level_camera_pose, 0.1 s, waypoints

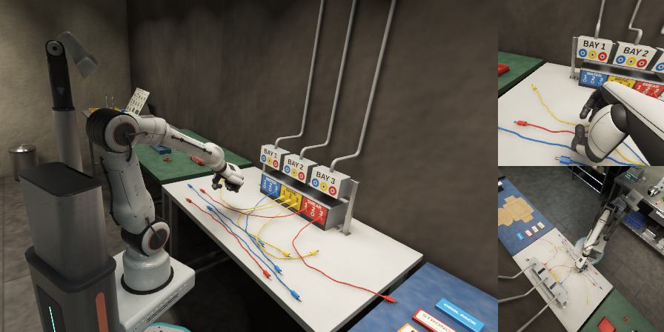R -71 575 1216, -24 89 38, 85 0 52, 5, tips 24 48 155, 25 86 157, 9 62 105, -14 57 94, -31 55 85. Base. Camera 686, 3 35 94, 100 -9 0
R482644554476589538585500552005t500500500i500500500m500500500r500500500l500500500 B500500500

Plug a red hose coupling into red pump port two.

R466651555467589532572502570005l500501500
